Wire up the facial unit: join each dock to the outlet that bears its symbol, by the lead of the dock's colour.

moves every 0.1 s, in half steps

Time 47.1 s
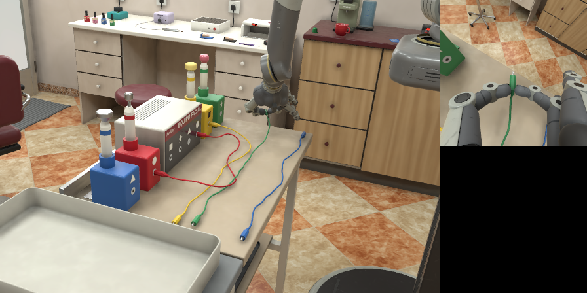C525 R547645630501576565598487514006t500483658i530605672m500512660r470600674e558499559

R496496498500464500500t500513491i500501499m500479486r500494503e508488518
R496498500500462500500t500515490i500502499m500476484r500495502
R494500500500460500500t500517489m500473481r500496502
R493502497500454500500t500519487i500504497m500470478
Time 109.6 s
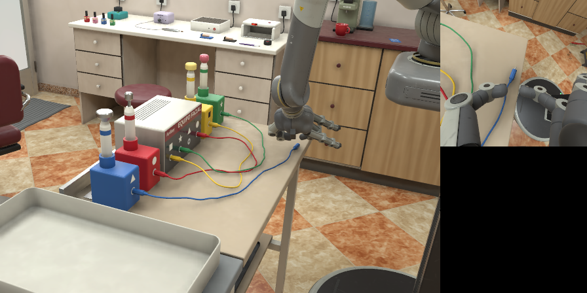C525 R567650588523576561597487480020t500477658i530623659m500521660r470625657e567501530

R509512521
hold
hold
hold
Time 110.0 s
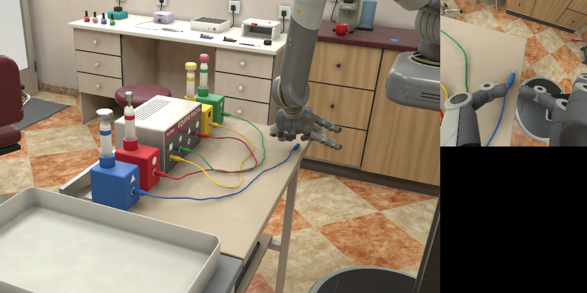C525 R568651591524576560597488477020t500477658i530623659m500521660r470625657e566502532

hold
R501514513
R503528525501502498500e482532497
R504536523e480540496
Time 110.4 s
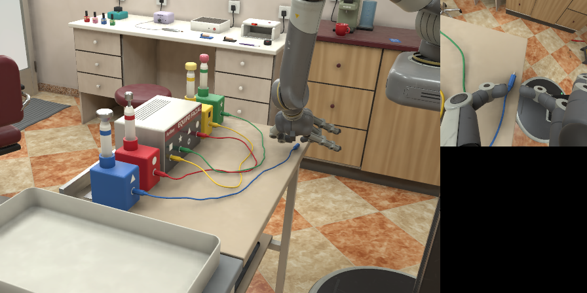C525 R568655593525576560596487477020t500477658i530623659m500521660r470625657e564506532

R502534516t500504500i500502498m500496500e483538495
R503528508t500505500e486530497
R501522503t500505500m500496500e490522498
Rt500504500m500496500e496512498
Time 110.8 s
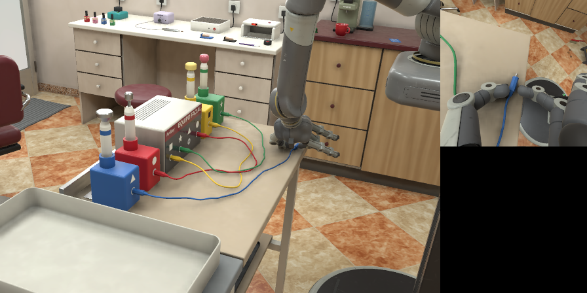C525 R569661596525576560596487477012t500481657i530622660m500517660r470625657e561513531

R500504500m500496500
Rt500502501m500496501
R503504499t500499500m500501500
Rt500505497i500501499m500489494r500497503
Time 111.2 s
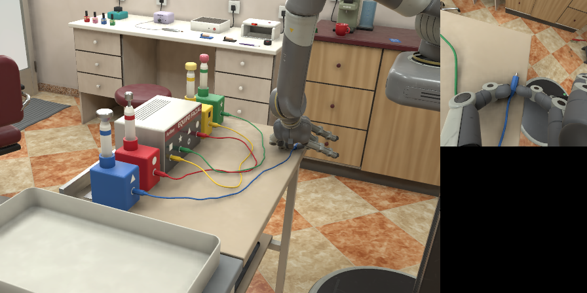C525 R568661596525576560596487477008t500483657i530622660m500515661r470625657e561513531

Rt500513492i500498502m500477484r500493506
Ri500495504m500476484
Rt500515492i500494505m500475484r500492506
Ri500494505m500474483r500492506
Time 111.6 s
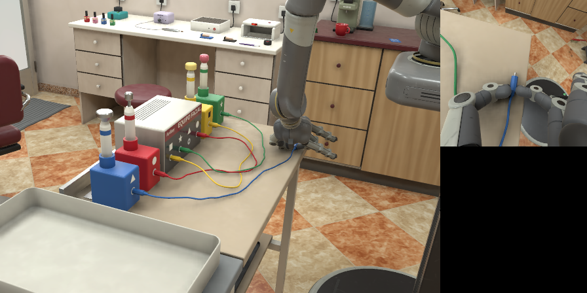C525 R569661596525576560596487477007t500483657i530618663m500514659r470619662e561513531

Rt500516491i500494504r500492506
Rm500473481r500492505
Rt500517490i500497502m500472481r500492505
R502500501i500494504m500472480r500493504
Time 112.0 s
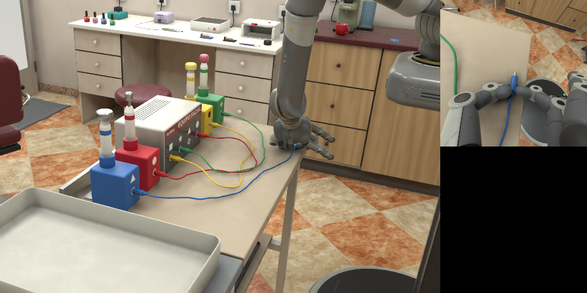C525 R569661596525576560596487477006t500484657i530611668m500514660r470608670e561513531

R500488500500498500500i500493504m500471479r500493504
R499470497502496501500t500518489i500495503m500470478r500494503
R491448490504484500500t500515491i500495503m500473481r500493503
R483434484507472499500t500512493i500492504m500478485r500492504
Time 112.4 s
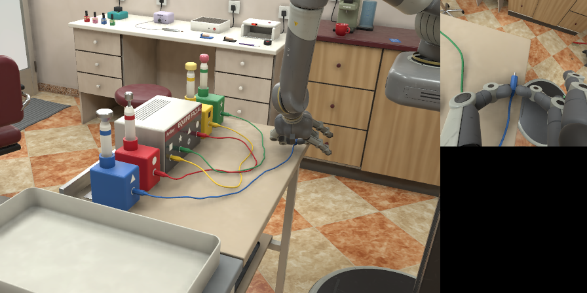C525 R568656595523576561597487479006t500484657i530605672m500514661r470601673e564507528

R475440477511460500500t500510494m500482488r500492504
R468454472512452503500t500512493i500495502m500479486
R459466468512450503500t500514491i500496501m500476483r500498501
R454476470509450504500t500516490i500497501m500473480
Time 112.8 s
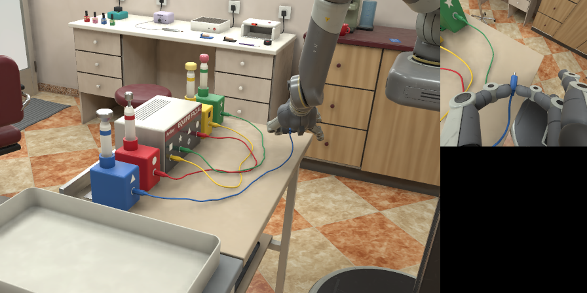C525 R561644590501571570599488510006t500484657i530597675m500513661r470593677e576502509

R450486473505456504500t500518488m500470477r500501499
R447492472503460503500t500520487m500468474
R444496473504462502500t500518488i500499501m500470477e530520454
R440498471501460503500t500520487m500468474e505502493
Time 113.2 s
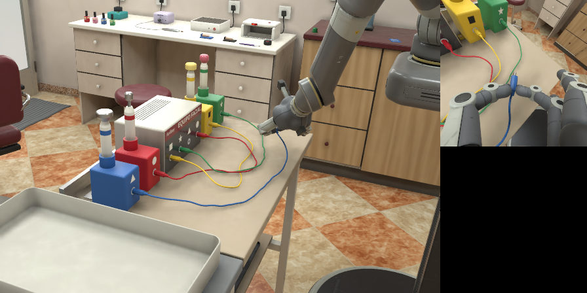C525 R549641584476568569590489541006t500484657i530595676m500513661r470593677e586507494

R432500470497458501500e486486524
R422504468496458500500e471482544
R410510467496456500500e457482562
R396514468494456500500e449486577
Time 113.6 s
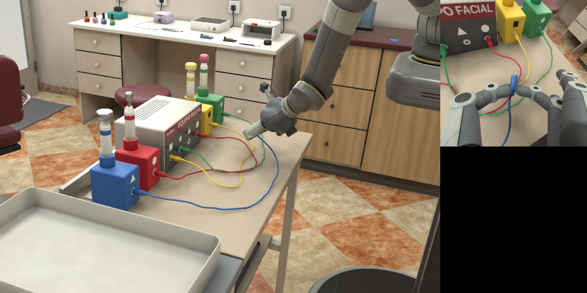C525 R530642576454569556570490570006t500484658i530594677m500514661r470594676e581504502

R388522478493460497500e444498583
R388526489491464494500e445504588
R399526498491472494500e452508580
R416524505493480495500
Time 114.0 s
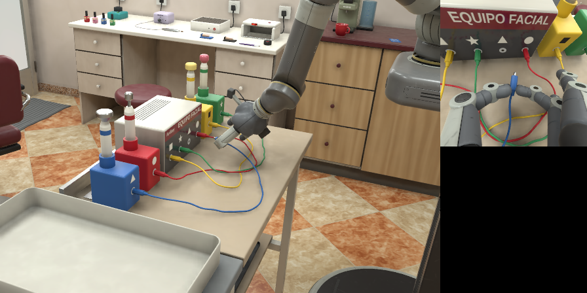C525 R507648572445574539550492586006t500484658i530594677m500514661r470594676e570505517

R437520507494488493500
R456514508495492496500
R476508505t500521486i500500499m500466474
hold
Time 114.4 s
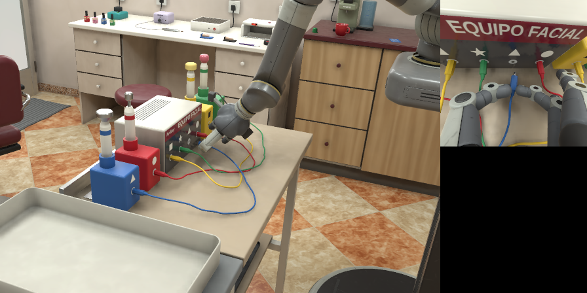C525 R496652573445576533543493590006t500484658i530594677m500514661r470594676e565508525

Rt500519488i500499500m500469478r500498501
Rt500516490i500495502m500473482r500494503
Rt500513493i500493503m500478486r500493503
Rt500511494i500497501m500481488r500497501
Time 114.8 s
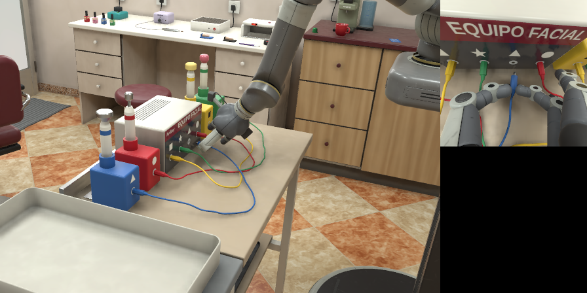C525 R496652573444576533543493590006t500484658i530590678m500513662r470590678e565508526

Ri500502500r500502499
hold
Ri500504499r500504498
hold
R496500500
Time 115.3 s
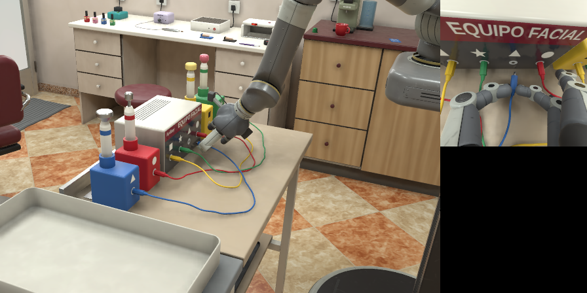C525 R496651573444576533543493590006t500484658i530593678m500513662r470592677e565508526

R481500503
R474498506i500501499r500501500
R478498506
R485498505t500513493i500502499m500479487r500501500
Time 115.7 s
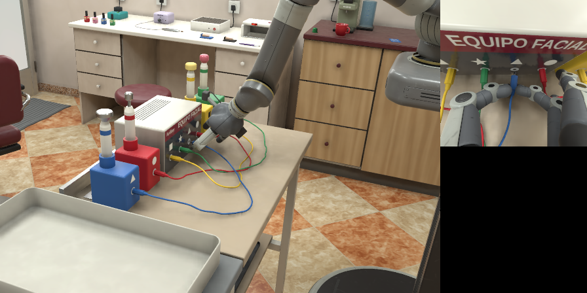C525 R492651574444576533543493590006t500484658i530593677m500513662r470595676e564509526

R490500503t500512493i500501500m500480487r500499501
R492500503t500514492m500477485
R494498504500504500500t500516490m500474482
R495498507500506500500t500518488m500471479r500499500
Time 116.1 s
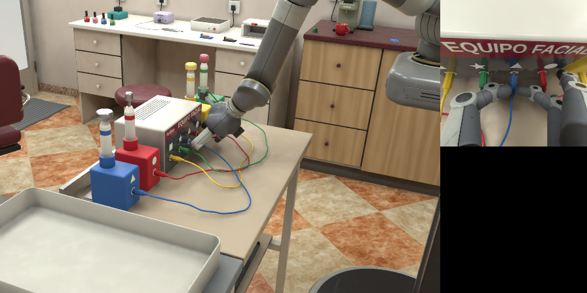C525 R490651575445576534545493589005t500484659i530594677m500513662r470595676e564510526

R495500507t500520486m500468476
R493500506t500522485i500500499m500465473
R491500507t500522484m500465472
R491500507
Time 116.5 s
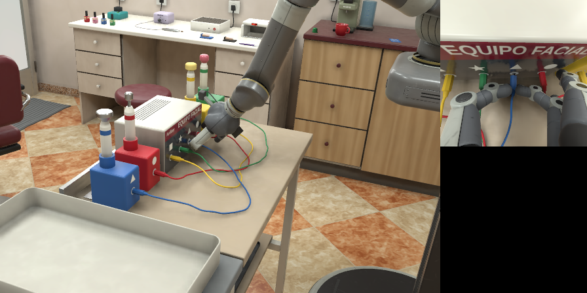C525 R490651575446577534546493589005t500484659i530594676m500513662r470595676e564510526

hold
hold
hold
R496498505t500521485i500501500m500466474r500501500
R498500504501502503500t500514490i500510495m500476483r500510495
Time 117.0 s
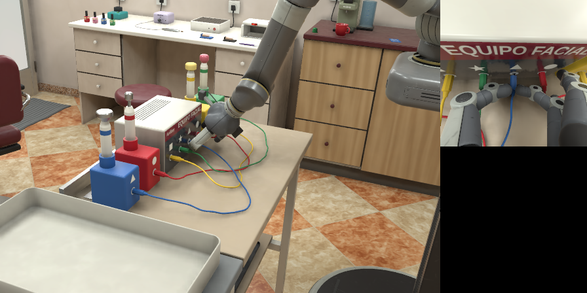C525 R490651575446577534546493589005t500484659i530595676m500513662r470595676e564510526

R501504503508500516500t500502496i500522487m500494494r500517491
R503506503516500530500t500495499i500522487m500505498r500520488e498552447
R506508502519500538500t500495499i500517489m500506498r500517488
R507508499521498539500t500495500i500510492m500507500r500515488
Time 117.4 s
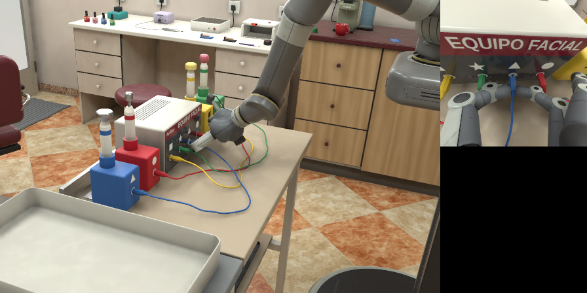C525 R490652576432561541547493588010t500482657i530617663m500516659r470615665e564519517

R510512497521498539500i500508494m500504501r500510492
R507512499520498536500t500497501m500501501
R505508498514500523500
hold
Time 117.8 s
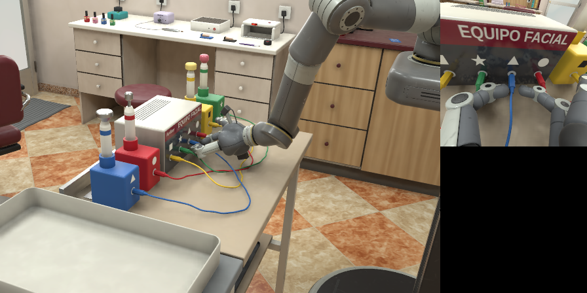C525 R491653576420539546548494588017t500479657i530625657m500519660r470625657e565537506

Rt500498501
hold
hold
R499504497502500505500t500505501m500495500
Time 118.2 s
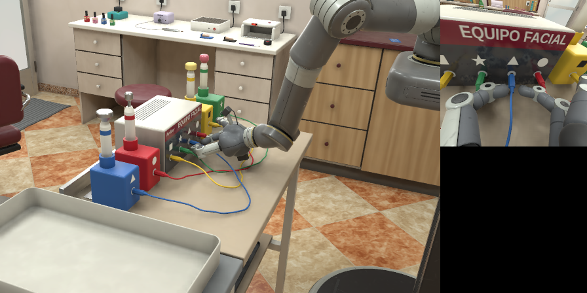C525 R491653576420537547548494588017t500479658i530625657m500519660r470625657e565538506

R500504496505500509500t500505500
R499504497504500506500t500505500m500495500
R500502500502500501500t500504500m500495500
R498498504497494490500t500503500m500495500
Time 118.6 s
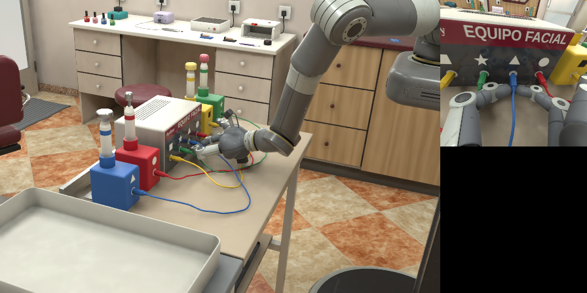C525 R491653575418533547548494588007t500484658i530625657m500514660r470625657e565541504

R497494507494490483500t500501500m500498500
R491494511495492487500t500506496i500498502m500488493r500497503e490468524
R482496512t500504497i500496504m500492495r500494505
R479498509t500503498m500493497
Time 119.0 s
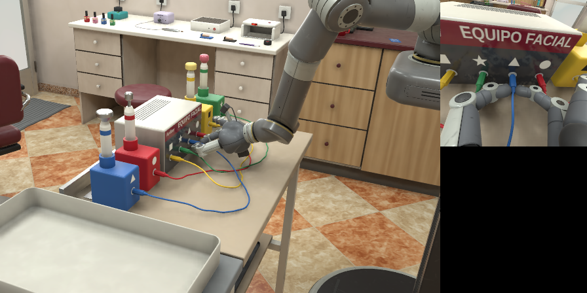C525 R490653576419542541543493590006t500483658i530623658m500513659r470623659e564535508

R479498509t500504498r500497502
R484498507t500505498i500498502m500492497r500497503
hold
Rt500506498i500498501m500490497r500496503
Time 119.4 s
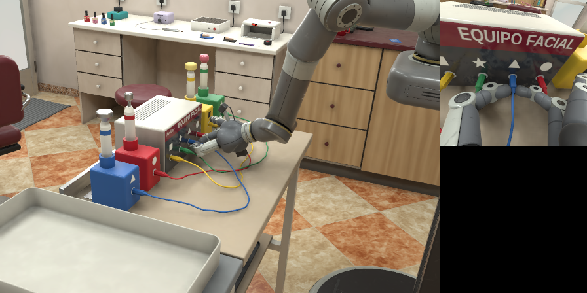C525 R489653576419542541543493590007t500483657i530620661m500513659r470619662e563535509

Rm500490496r500499500
hold
Rt500507497i500502498m500488495r500498502
hold
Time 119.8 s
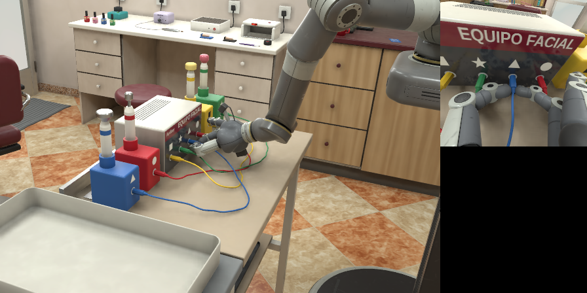C525 R489653576419542541543493590007t500483657i530614666m500513659r470617663e563535509

R487498505t500508497i500505496m500487495r500496503
R490500503t500505498i500509493m500492497r500500499
R498498499t500499499i500508494m500500499r500506495
R506486496499500497500t500496500i500509493m500506501r500511491
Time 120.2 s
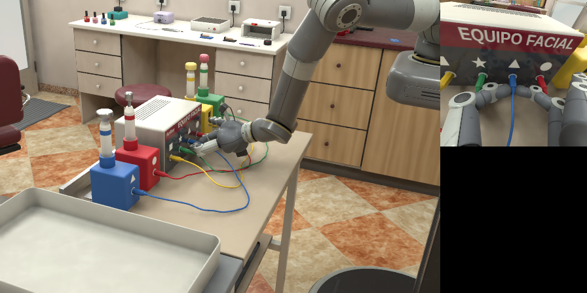C525 R490653576419542541543493590007t500483658i530619662m500513659r470616664e563535509

R516470493498500495500t500495500m500507501
R538452485495502491500i500504496
R554438479495502491500t500496501m500504501
R562428476495500491500t500489501i500503497m500510500e544402492
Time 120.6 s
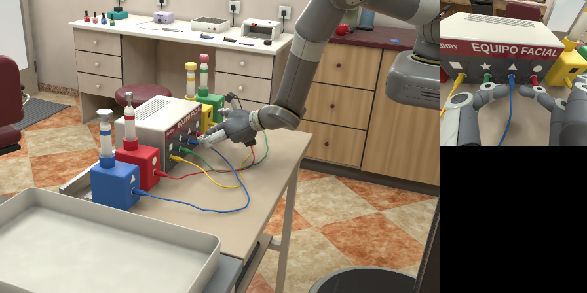C525 R497643573421547541543494590018t500479657i530621660m500520660r470624658e568520508

R566422475494500493500t500483503i500505496m500518504e554398496
R564422476494502493500t500481511m500524517r500501499e558398502
R558428480494502493500t500478517i500503497m500519515r500502498e558406506
R551438486m500515512r500505496
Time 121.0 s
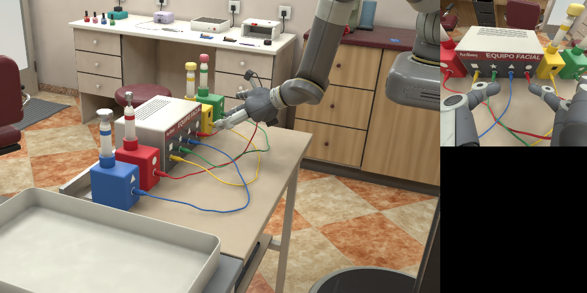C525 R510627568424553538542496591061t500459667i530625657m500543674r470620661e580499509

R539452490499502497500t500490508r500506494
R526472495t500496503r500510491
Rr500514488
R509496504503504497500t500499499r500518485
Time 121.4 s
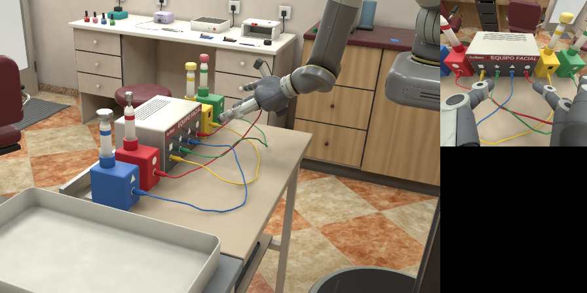C525 R514621566423553535541499591079t500448676i530625657m500551678r470614666e584491511

Rr500519483
Rr500518482
Rr500518482
Rr500517482
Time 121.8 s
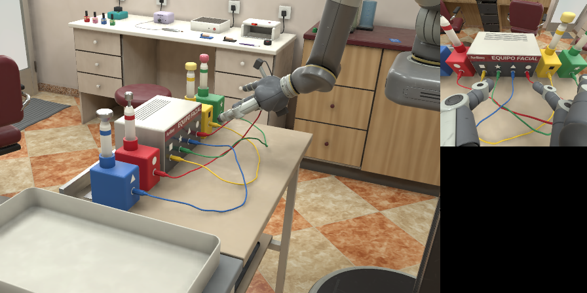C525 R514621565423553534540500592080t500447676i530625657m500551678r470621661e584491512

R507502503500504494500r500518481
R504510500493502491500r500518480
R500516496486498488500r500517481
R497520492480494485500
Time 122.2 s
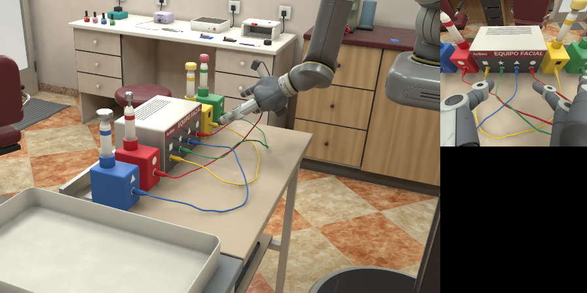C525 R514623564424559527538506592080t500447676i530625657m500551678r470629652e582489518

R491524490476490484500r500509489
R486528488474488485500r500505493
R484530487472484484500r500502497
R486530488472482484500r500497502
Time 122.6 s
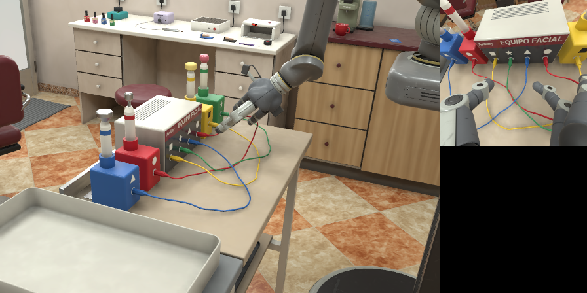C525 R511630561430571505529523593080t500447676i530625657m500550678r470633649e577485536

R486526488471482486500r500494507e481502589
R486526488473482487500r500494506
R487524490477484486500
R490520494480486490500r500498502e490510582
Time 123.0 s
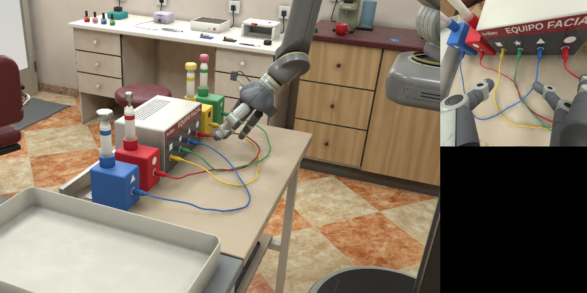C525 R509635558437576484521537591080t500447676i530625657m500550678r470625656e573487554

R493514495486488492500r500499501e493510575
R495508496490492494500e498506558
R501492492
R509474489498498499500
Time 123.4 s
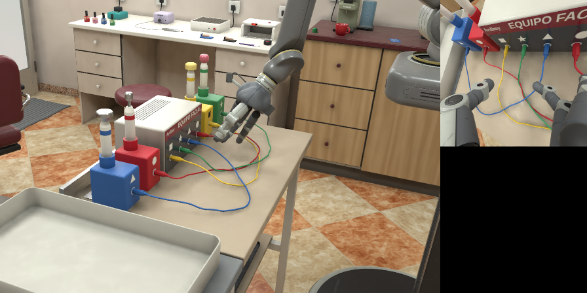C525 R509635556441577476518542589080t500447676i530625657m500550678r470625657e573487565

R518452483
R524440479
R524436479
R522440479e557452489
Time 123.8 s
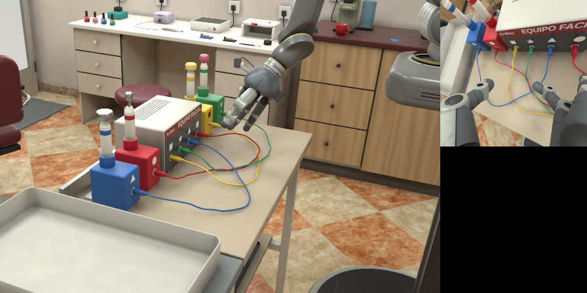C525 R513624552440577476518542589080t500447676i530625657m500550678r470625657e584477563

R518450482e550460488
R514462486e540470492
R507478492e522484498
Re506496500
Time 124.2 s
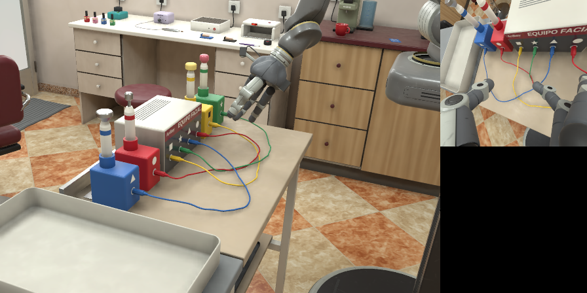C525 R517615549441577476518542589080t500447676i530625657m500550678r470625657e592470561

hold
hold
hold
R495504496504504506500t500504500m500496500
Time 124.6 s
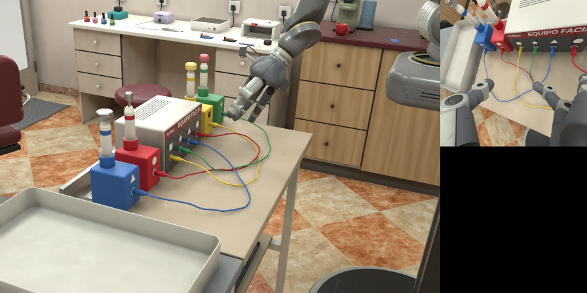C525 R516615549440576476518542589080t500447676i530625657m500550678r470625657e592470561

R488510493511508511500t500511491m500488488
R485516489515510515500t500512488m500488487
R483518489517512518500t500512485m500488484
R481518492520514519500t500511488m500490491
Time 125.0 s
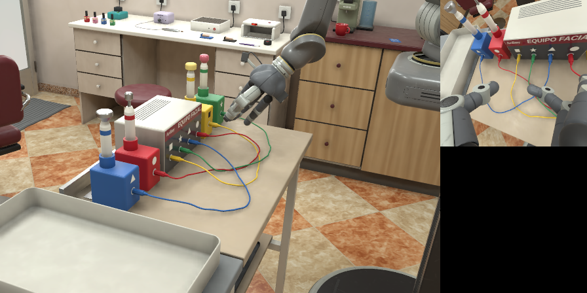C525 R512619547430571489520534592051t500461664i530625657m500535663r470625657e587474550

R480518492522514520500m500489495
R476520486524514521500t500505496m500490498e471550402
R474522485527514524500t500503499m500489499e471560391
R470524483531512525500t500503501m500495500e475574386
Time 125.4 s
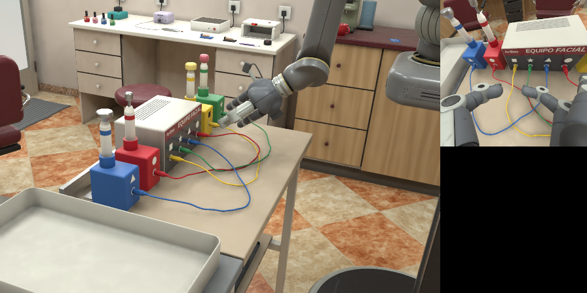C525 R507623545420559508525520595031t500468656i530625657m500523660r470625657e581484530

R464526483532512526500t500505502m500495500e481586382
R459526479537514526500t500507501e490596381
R454524475540512525500t500505500e497604386
R449524473541510521500t500504500
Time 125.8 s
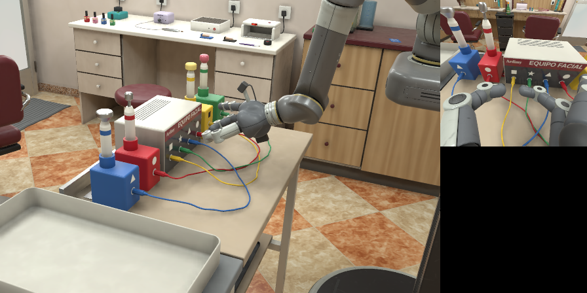C525 R497628541413539528530498595022t500474658i530625657m500520660r470625657e578503506

R442522468543510517500t500504500
R437520464544510509500t500500499m500499500
R436522461542510502500t500502498i500497502m500495498r500497502
R438526462537510494500t500502500i500500501m500499500r500500499
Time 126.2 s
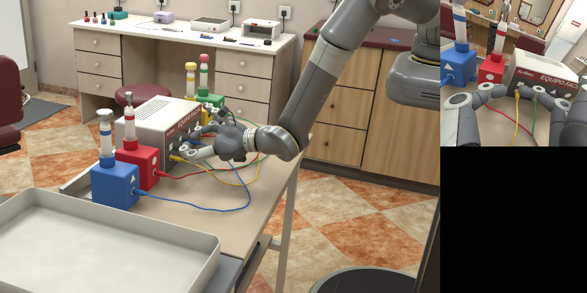C525 R483632533414523544537470588018t500476657i530623658m500517659r470623658e579523492

R443530459531510487500t500503499i500499501m500496498r500499501
R452534463522512479500t500502501i500502499m500503501r500502498
R466538467514514476500
R479534476506512479500m500503501
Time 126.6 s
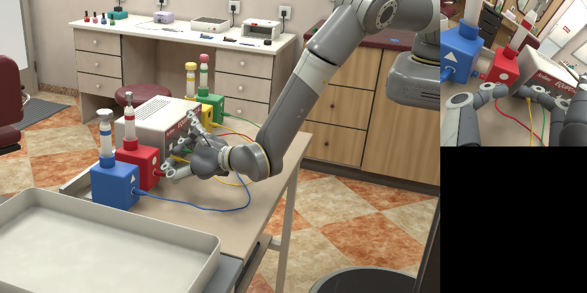C525 R474640526423528557539451578017t500478658i530625657m500519660r470624657e575533493

R488528482502508484500
R495514491500504489500
R499504497
hold
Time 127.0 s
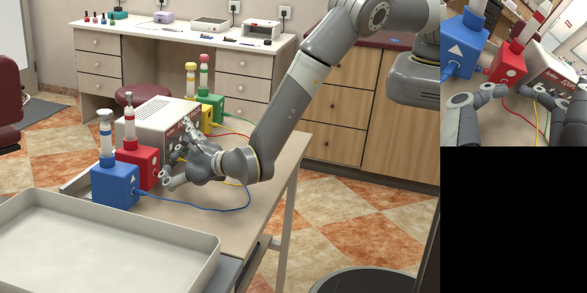C525 R473643524426533559538448577018t500478658i530625657m500519660r470624657e572535496

hold
hold
R494512504499498502500t500501499m500499500
R489526506
R489536506501496503500t500501500
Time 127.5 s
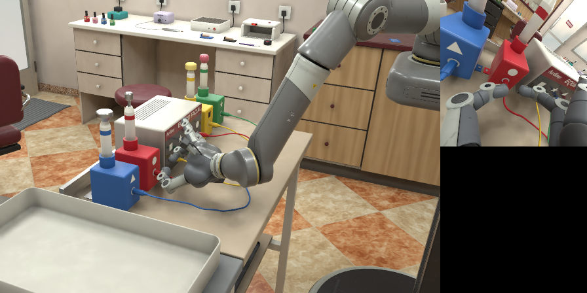C525 R472646525426532558538449577017t500479658i530625657m500519660r470624657e572538496

R492534503
R497528501
R498522504
R499512502
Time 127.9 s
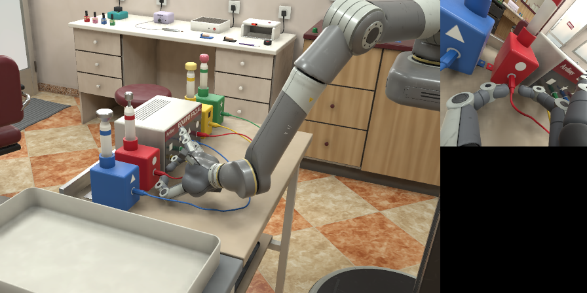C525 R470652525424531558538449577016t500479658i530625657m500519660r470624657e571545496

hold
hold
hold
hold
R502500501t500505500m500495500
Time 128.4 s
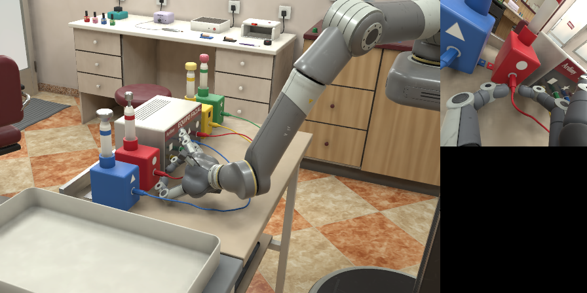C525 R470653525424531557538449577016t500479658i530625657m500518660r470624657e571545496

hold
R502500501500498500500
R500500500t500501500m500495500
R497496501498504495500t500499499m500495500
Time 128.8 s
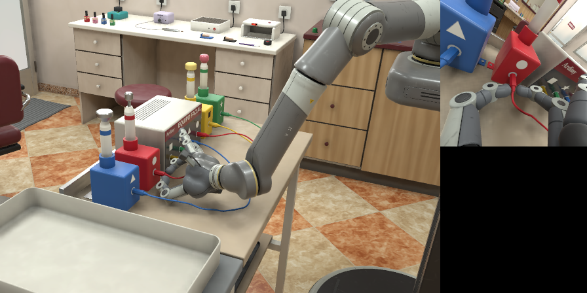C525 R471653525424531557537449578008t500483658i530625657m500514660r470624657e571545496

R496494500496506490500
R493494501497504492500t500504498i500499501m500495497r500500501
R492498503t500513493i500496503m500483488r500497503
R488500504t500511495i500494505m500486491r500494505
